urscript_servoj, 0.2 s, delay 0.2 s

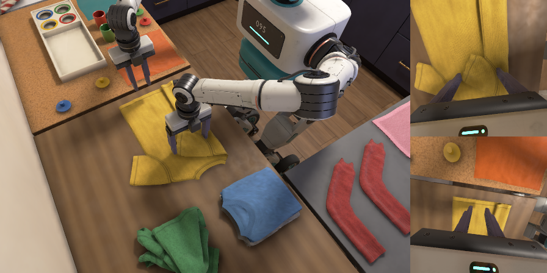R joints 116 23 -113 76 116 -85 -43, 531 -135 87, 0 0 -100, -100 -1 0, 37. L joints 121 24 -125 94 -64 68 -33, 489 124 23, 4 0 -100, -100 -1 -4, 105. Torso joints 214. Base. Camera 674 539 808, -26 -44 -86, -86 52 -1
servoj([2.0313, 0.3993, -1.9662, 1.3345, 2.0314, -1.4833, -0.7513]) # right
rq_move(181) # right
servoj([2.1086, 0.4111, -2.1776, 1.6360, -1.1119, 1.1896, -0.5696]) # left
rq_move(45) # left
set_torso([0.214])
set_base([0.000, 0.000, 0.0000])

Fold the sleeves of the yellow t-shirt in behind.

servoj([2.0933, 0.4007, -2.1720, 1.5905, -1.1135, 1.1966, -0.5960]) # left
rq_move(65) # left
set_base([0.000, 0.000, 0.0003])
